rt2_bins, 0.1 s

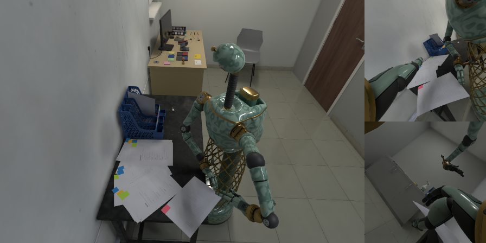R 195 174 5, 10 66 -75, 12 74 67, 44, tips 12 11 105, 18 68 105, 4 68 105. L 262 383 227, -15 -39 -91, -53 81 -26, 25, tips 46 -87 62, 22 -121 81, 4 -129 85. Camera 696 653 1102, -37 -66 -66, -88 47 2

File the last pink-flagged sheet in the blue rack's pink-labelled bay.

0 133 135 127 128 128 128 114 128 128 128 128 128 128 128 128 128 128 128 128 128 128 128 177 128 128 128 128 128 128 128 128 128
